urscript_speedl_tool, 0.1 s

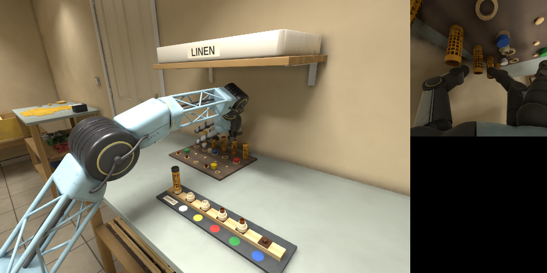R 71 336 929, -9 76 64, -100 -5 -8, 39, tips 0 -33 176, 30 124 157, 0 30 178, -30 125 157. Camera 416, -2 33 94, 100 5 0

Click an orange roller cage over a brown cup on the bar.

speedl(in_tool([0.012, 0.002, 0.012, 0.00, 0.00, 0.00]), a=5)
rq_move(206)
set_thumb([0.000, 0.016, 0.000])
set_index([0.000, 0.000, 0.000])
set_middle([0.000, -0.017, 0.000])
set_ring([0.000, 0.000, 0.000])
